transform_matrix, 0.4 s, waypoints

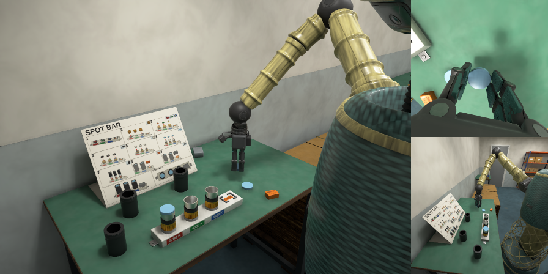R 564 -392 871, 0 -1 -100, 41 -91 1, 44. Base. Camera 111 634 1496, 47 -78 -41, -86 -51 0
matrix: 0.910 0.414 0.002 0.564 0.414 -0.910 -0.011 -0.392 -0.003 0.011 -1.000 0.871; gripper: 0.044
base: 0.000 0.000 0.000

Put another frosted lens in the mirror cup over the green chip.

matrix: 0.910 0.415 0.006 0.573 0.415 -0.910 -0.008 -0.257 0.002 0.009 -1.000 0.927; gripper: 0.038
